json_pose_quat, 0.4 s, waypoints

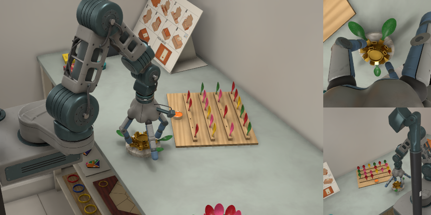R 383 -59 51, 1 9 -100, -99 17 0, 80, tips 0 -50 157, 123 0 139, 0 49 157, -122 0 140. Base. Camera -285 -1374 1085, 42 74 -53, 88 -48 1
{"arm": {"position": [0.383, -0.059, 0.051], "rotation": [0.032, -0.644, 0.764, 0.029], "gripper": 0.080, "thumb": [0.000, -0.050, 0.157], "index": [0.123, 0.000, 0.139], "middle": [0.000, 0.049, 0.157], "ring": [-0.122, 0.000, 0.140]}, "base": [0.000, 0.000, 0.000]}

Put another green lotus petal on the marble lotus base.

{"arm": {"position": [0.382, -0.059, 0.106], "thumb": [0.000, -0.050, 0.158], "index": [0.124, 0.000, 0.138], "middle": [0.000, 0.050, 0.157], "ring": [-0.124, 0.000, 0.138]}}
